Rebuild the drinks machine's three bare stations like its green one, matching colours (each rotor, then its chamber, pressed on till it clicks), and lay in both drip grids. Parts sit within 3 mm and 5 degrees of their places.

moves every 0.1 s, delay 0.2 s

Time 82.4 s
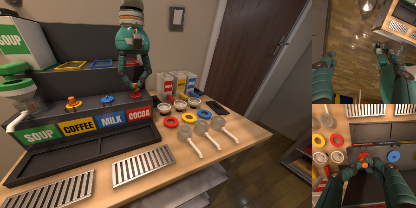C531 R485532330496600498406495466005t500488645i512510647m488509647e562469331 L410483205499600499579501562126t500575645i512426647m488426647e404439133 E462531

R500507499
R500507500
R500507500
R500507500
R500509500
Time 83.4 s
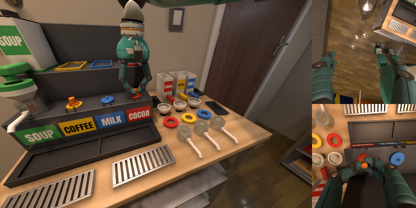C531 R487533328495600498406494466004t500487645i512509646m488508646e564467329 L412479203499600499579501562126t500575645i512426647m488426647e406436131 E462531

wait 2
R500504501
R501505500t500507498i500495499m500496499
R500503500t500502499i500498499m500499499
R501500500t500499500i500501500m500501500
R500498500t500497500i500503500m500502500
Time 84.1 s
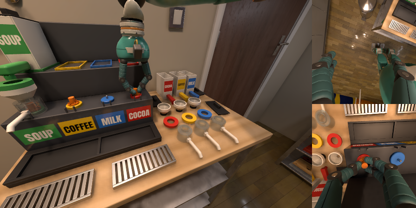C531 R485536330495600497406495466003t500488645i512508646m488507646e562471331 L410483205499600499579501562126t500575645i512426647m488426647e404439133 E462531

R500496500t500499500i500500499m500499500
R500496500t500499500i500501500m500501500
Rt500494500i500507500m500508500
Rt500490500i500515500m500517500
Ri500513500
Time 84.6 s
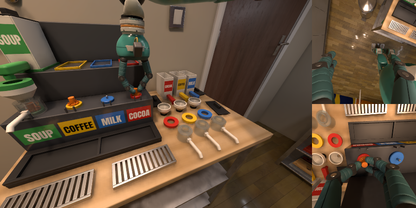C531 R485535329495600498406495466007t500485645i512511646m488509646e562470331 L410482205499600499579501562126t500575645i512426647m488426647e404439132 E462531

Ri500508501m500509501
Ri500502501
hold
Rm500499500
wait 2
R500493500500498499500
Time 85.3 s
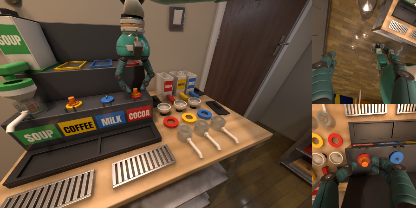C531 R485535330495600498406495466031t500476645i512524647m488524647e562470331 L410483205499600499579501562126t500575645i512426647m488426647e404439133 E462531

R501484500500495499500
R501475500499490499500
R503472501499486499500t500502501i500497500m500497500
R503469503499483499500t500502499i500497499m500497499
R504469504498482498500t500502500i500498500m500498500
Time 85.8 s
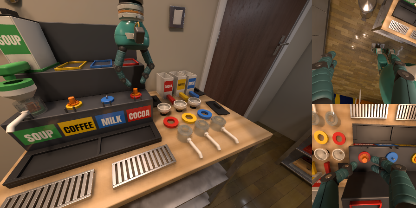C531 R486526330497600496412496453030t500476645i512523647m488523647e562466331 L410483205499600499579501562126t500575645i512426647m488426647e404439133 E462531

R505470506498482498500t500503499i500498499m500498499
R506471508499482498500t500500501i500500501m500499500
R507473512499481498500t500502500i500498500m500498500
R508475516499481498500t500499500i500501500m500501500
R511478521500482498500t500499500i500501500m500500501e500488498
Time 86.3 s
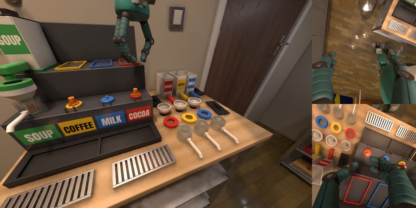C531 R489510333502600494432497426025t500478645i512521647m488521646e562459330 L410483205499600499579501562126t500575645i512426647m488426647e404439133 E462531

R512481525500482498500i500501500e500489498
R513486529500481498500e499492499
R512492531500481497500
R511496532500481497500
R510499532500481498500
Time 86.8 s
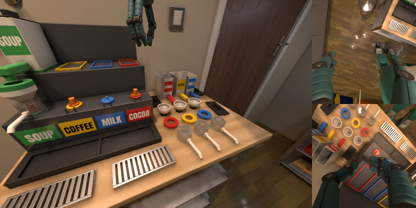C531 R495500343508600494460498408026t500478645i512521646m488521647e561454324 L409482201499600499579501561126t500575645i512426647m488426647e402438129 E462531

R509502531501481498500
R508504531501481498500
R507506532501481498500
R508508534501481498500
R508509536502481498500
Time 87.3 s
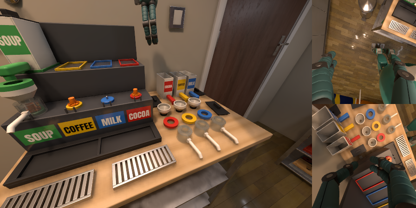C531 R500500360513599498494498400026t500478645i512521646m488521647e556455325 L409481201499600499579501561126t500575645i512426647m488426647e402438129 E462531

R509510539502482498500
R509509539501482498500
R508509537501483498500
R507507529502487498500
R505505520502492499500
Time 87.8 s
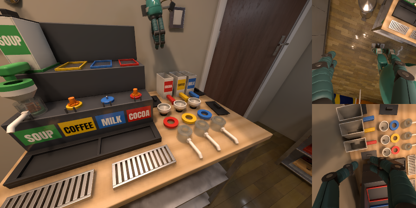C531 R505505380516599503527499404026t500478645i512521646m488521647e547457324 L409481201499600499579501561126t500575645i512426647m488426647e402438128 E462531

R502502510501496500500
R500501503
hold
hold
hold
R498501492500503500500
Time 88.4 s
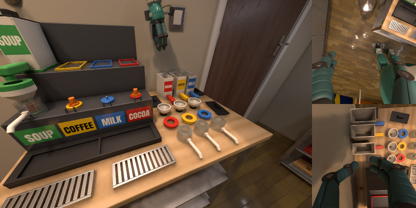C531 R506506385516599506534500406026t500478645i512521646m488521647e543457324 L409481201499600499579501561126t500575645i512426647m488426647e402438128 E462531

R496501481500507500500t500496500i500504500m500505499
R494502471500512500500t500487500i500513500m500513499e523498503
R493502464500516501500t500480500i500520500m500521500
R492503462499518501500t500475500i500525500m500526500
R493502464499519501500t500477500i500524500m500524500
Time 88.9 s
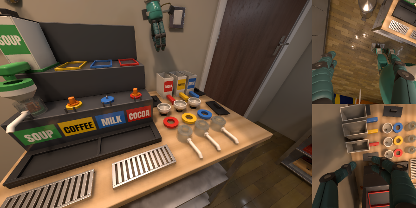C531 R505508381517598505522501403041t500470645i512528647m488528646e549458329 L410483205499600499579501562126t500575645i512426647m488426647e404439133 E462531

R493502468499520501500
R494502471499520501500
R495503474499520501500
R495502475499520501500
R495503476499519501500
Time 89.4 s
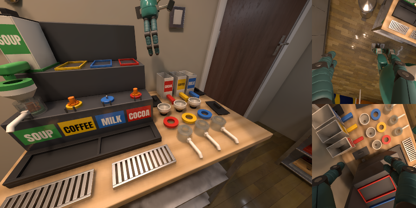C531 R501509362515599498483501401094t500444645i512555647m488555647e558459330 L410483205499600499579501562126t500575645i512426647m488426647e404439133 E462531

R495503477500519501500
R495502477500520501500
R496502478500520500500
R496503479500519500500e505498499
R496504479500519501500
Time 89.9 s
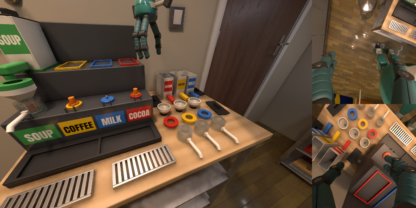C531 R498511349513599493450500414095t500444645i512556647m488555647e561460330 L410483205499600499579501562126t500575645i512426647m488426647e404439133 E462531

R496503479500520501500
R497505479499520501500
R496503480500519501500
R497504480500519500500
R497505480500520500500
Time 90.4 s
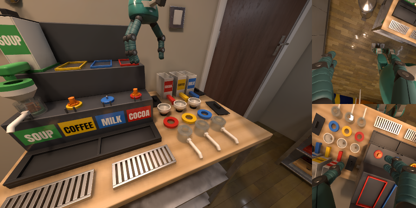C531 R496513338508599490422500437095t500444645i512556647m488555647e564461330 L410483205499600499579501562126t500575645i512426647m488426647e404439133 E462531

R497506480500520501500
R497506480500519501500
R498506481500519500500
R499508481500519500500e505499499
R499510481500519500500e505499499
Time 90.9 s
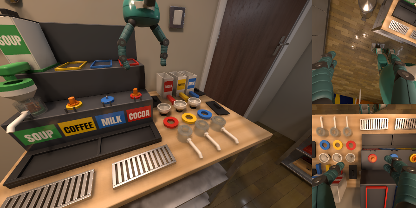C531 R494516327504599489405500468095t500444645i512556647m488555647e566462330 L410483205499600499579501562126t500575645i512426647m488426647e404439133 E462531

R499511481500520501500
R500514481500520500500
R500514481501519500500
R500515481501519500500
R500516480500519500500
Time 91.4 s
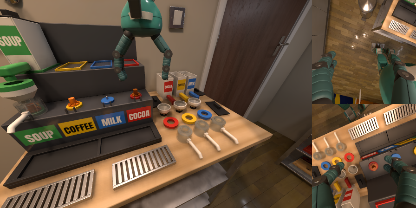C531 R493521312499599489400500505095t500444645i512556647m488555647e568462325 L409482201499600499579501561126t500575645i512426647m488426647e402438129 E462531

R500517481500520500500
R500518481500520500500
R501519480500519500500
R501519480501519500500
R501520480501520500500
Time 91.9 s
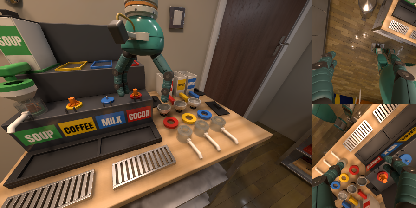C531 R493531302496600491408500540095t500444645i512556647m488555647e568467325 L409482201499600499579501561126t500575645i512426647m488426647e402438128 E462531

R501520480500520500500
R501520480500519500500e493511501
R501521480500519500500
R500521480500519500500
R500521480500520500500
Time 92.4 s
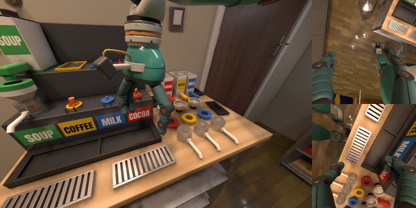C531 R494542291494600494428500569095t500444645i512556647m488555647e564473325 L409482201499600499579501561126t500575645i512426647m488426647e402438129 E462531

R501522480500520499500
R501521481501519499500
R501519482501517500500
R501515486500513500500
R500510491500508500500
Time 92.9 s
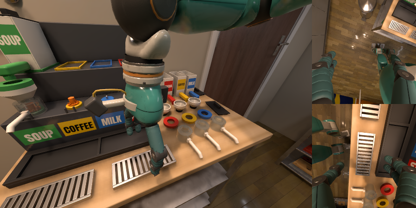C531 R495554285493600498456499590095t500444645i512556647m488555647e559485329 L410483205499600499579501562126t500575645i512426647m488426647e404439133 E462531

R500505496500504500500
hold
hold
hold
hold
R499508501
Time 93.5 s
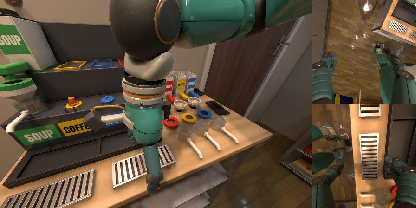C531 R495557283493600498463499593095t500444645i512556647m488555647e558488328 L410483205499600499579501562126t500575645i512426647m488426647e404439133 E462531

R499516501500501500500
R499521500
R499521500
R499519500e499508497
R500516500
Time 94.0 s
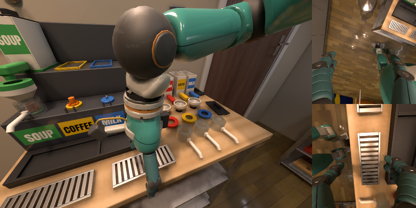C531 R494565283493600498463499593095t500444645i512556647m488555647e558493327 L410483205499600499579501562126t500575645i512426647m488426647e404439133 E462531

R500509500
hold
R500500500
Rt500506500i500496500m500496500
Rt500514500i500488500m500488500
Rm500488500
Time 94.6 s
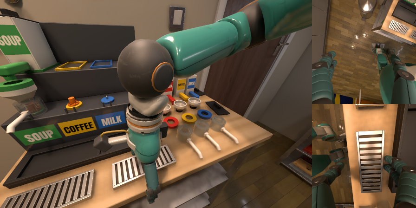C531 R495569283493600498464499593093t500445645i512555647m488555647e558495326 L410483205499600499579501562126t500575645i512426647m488426647e404439133 E462531

Rt500508500i500488500m500501500
Ri500488500m500505500
Rt500502500i500501500
Rt500504500
Rt500510500i500505500
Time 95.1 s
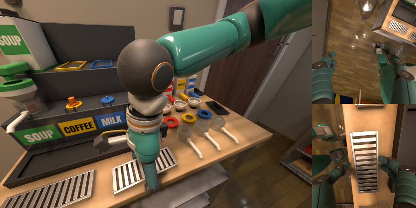C531 R495569283493600498464499593071t500457646i512540647m488551647e558495326 L410483205499600499579501562126t500575645i512426647m488426647e404439133 E462531

Rt500512500
Rt500503499i500494499m500495500
Rt500499500i500497500m500497500
Rt500498500i500490500m500489500
Ri500488500m500488500
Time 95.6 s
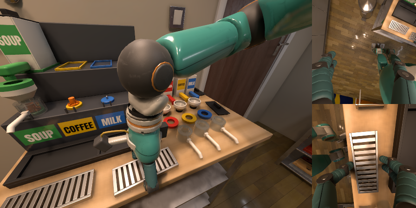C531 R495569283493600498464499593063t500465645i512541646m488549647e558495326 L410483205499600499579501562126t500575645i512426647m488426647e404439133 E462531

Ri500498500m500488500
Ri500503500m500488500
Rt500504499i500497499m500499500
Rt500513497i500489498m500495499
Rt500521495i500482497m500489498
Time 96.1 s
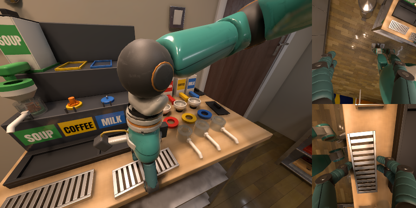C531 R494568279493600498464499593057t500464646i512538647m488537647e557494321 L409481201499600499579501561126t500575645i512426647m488426647e402438129 E462531

Rt500523494i500482497m500485498
Rt500523494i500480496m500484497
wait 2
R499492503
R497482507
R492470514
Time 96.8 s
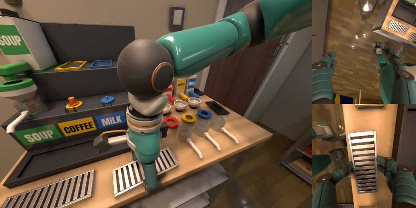C531 R494568284493600498464499593052t500467645i512536646m488537646e558494326 L410483205499600499579501562126t500575645i512426647m488426647e404439133 E462531

R488462521
R486457526
R486455528
R486454529500501500500
R487454530e499469503
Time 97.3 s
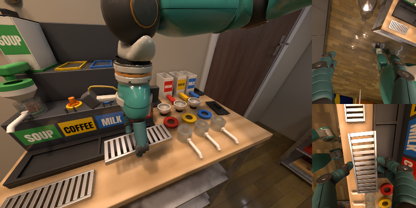C531 R489548295493600498464499593052t500467645i512536646m488537646e558481329 L410483205499600499579501562126t500575645i512426647m488426647e404439133 E462531

R488456531e499471502
R489457533e499474501
R491458535
R492460538
R492463541
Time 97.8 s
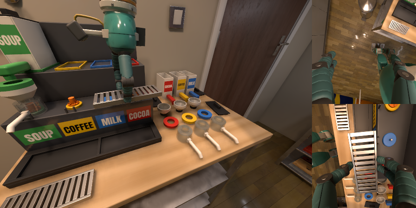C531 R483527310493600498464499593052t500467645i512536646m488537646e559469331 L410483205499600499579501562126t500575645i512426647m488426647e404439133 E462531

R491467544
R491475547
R491483549501501499500
R492493550
R492499547
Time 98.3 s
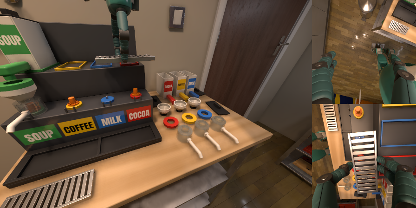C531 R478509336493600498465500594052t500467645i512536646m488537646e555460330 L410483205499600499579501562126t500575645i512426647m488426647e404439133 E462531

R494504537
R496504525
R498502512
hold
hold
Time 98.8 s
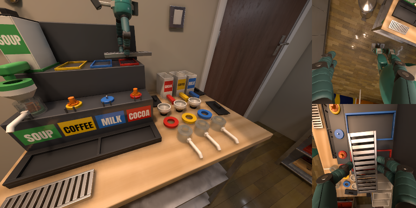C531 R475510353494600498465500594052t500467645i512536646m488537646e548461330 L410483205499600499579501562126t500575645i512426647m488426647e404439133 E462531

hold
hold
R499503499500502500500
R498507499500503500500
R498509498500503500500
R499508499500503500500
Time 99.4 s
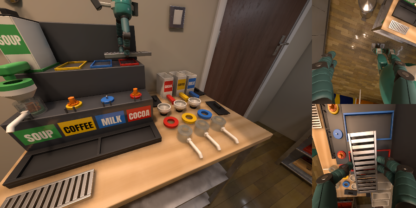C531 R475510353493600499466499594052t500467645i512536646m488537646e548462330 L410483205499600499579501562126t500575645i512426647m488426647e404439133 E462531

R499507499e499499500
R499505499
R500502500
Rt500517496i500485498m500488498
Rt500506499i500495500m500496500
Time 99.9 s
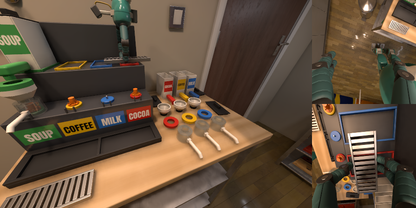C531 R474514352493600499470499595052t500467645i512536646m488537646e548463330 L410483205499600499579501562126t500575645i512426647m488426647e404439132 E462531

Rt500499500i500501500m500501500
Rt500498500i500502500m500502500
R500501500t500497500i500503500m500503500
Rt500496500i500504500m500504500
Rt500492500i500505500m500505500
Rt500492500i500502500m500501500
Rt500495500
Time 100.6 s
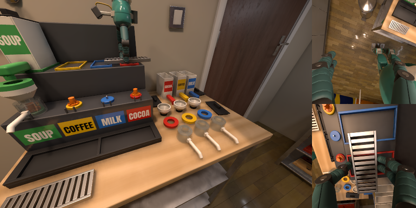C531 R474515353493600499470499595061t500463645i512540647m488541647e548463330 L410483205499600499579501562126t500575645i512426647m488426647e404439133 E462531

Rt500499500
hold
hold
R500492500
R502483499
R506474498504496501500
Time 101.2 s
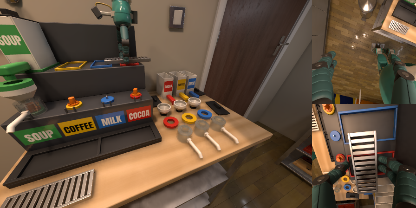C531 R474514352493600499470499595068t500457645i512542647m488542647e548463330 L410483205499600499579501562126t500575645i512426647m488426647e404439133 E462531

R510470496507492502500t500504500i500496500m500496500
R513469496508491502500t500512500i500488500m500488500
R514471497508491503500t500512500i500488500m500488500
R514473499508491504500t500512500i500488500m500488500
R514476500508491504500t500505500i500496500m500496500
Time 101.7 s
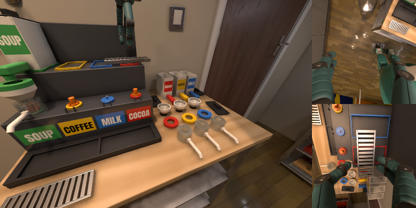C531 R479499351489599509458487590050t500466645i512533647m488533647e557456330 L410483205499600499579501562126t500575645i512426647m488426647e404439133 E462531

R514480501508490504500t500506499i500495499m500495499
R514483502507490504500t500503500i500497500m500497500
R514486504507491504500t500504500i500495500m500495500
R514489505507491504500
R513492505507490505500t500507498i500495499m500495499
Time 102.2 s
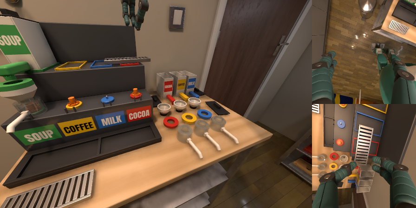C531 R487488352479596520445471578034t500474645i512526646m488526646e570452328 L410483205499600499579501562126t500575645i512426647m488426647e404439133 E462531

R513495505507490506500t500501500i500498500m500498500
R512497505507491506500t500506499i500495499m500495499e528497492
R512498505506491506500t500498501i500501500m500500501
R511499505506490506500
R511501505506490506500i500502501
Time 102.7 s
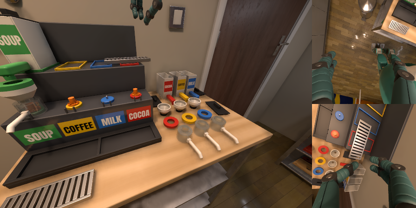C531 R493485355465590528436456563024t500480644i512520646m488521646e584451325 L410483205499600499579501562126t500575645i512426647m488426647e404439132 E462531

R510502505506491507500m500501500
R510503505506491507500
R510504505505490507500
R509505505504490507500
R508506505504490508500
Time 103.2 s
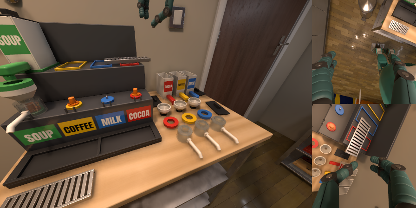C531 R498487358449581529433442545029t500477645i512523647m488522647e598451319 L410483205499600499579501562126t500575645i512426647m488426647e404439133 E462531

R507507505505490508500
R507507504504490508500
R507508504504490508500
R506508504504491508500
R506509504503491508500
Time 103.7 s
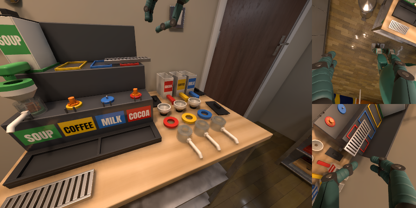C531 R501489360435572525435430530029t500477645i512523647m488522647e606450313 L410483205499600499579501562126t500575645i512426647m488426647e404439133 E462531

R505510504503490508500
R504511504503490508500
R504512503503489509500
R503514503502488511500
R502517504502486512500
